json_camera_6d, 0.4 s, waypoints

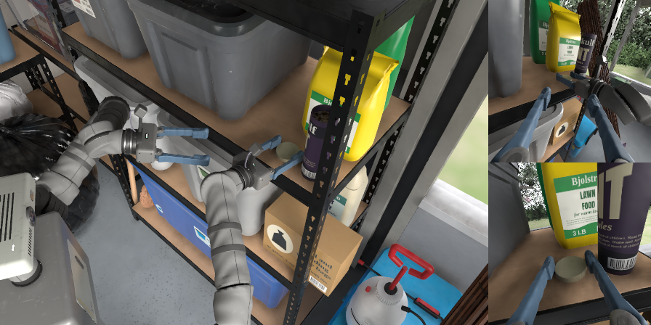R 116 -36 1054, 71 -40 57, 69 55 -47, 65. L -105 -41 991, 97 6 21, 10 75 -65, 80. Camera 2138, 0 -65 -76
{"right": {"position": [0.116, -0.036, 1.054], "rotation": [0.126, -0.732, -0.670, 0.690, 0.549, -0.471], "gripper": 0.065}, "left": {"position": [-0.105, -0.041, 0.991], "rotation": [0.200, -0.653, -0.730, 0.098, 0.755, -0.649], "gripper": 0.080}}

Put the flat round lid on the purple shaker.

{"right": {"position": [0.112, -0.071, 1.007], "rotation": [0.130, -0.729, -0.672, 0.665, 0.567, -0.486], "gripper": 0.055}, "left": {"position": [-0.089, -0.039, 0.990], "rotation": [0.200, -0.653, -0.730, 0.098, 0.755, -0.649], "gripper": 0.080}}
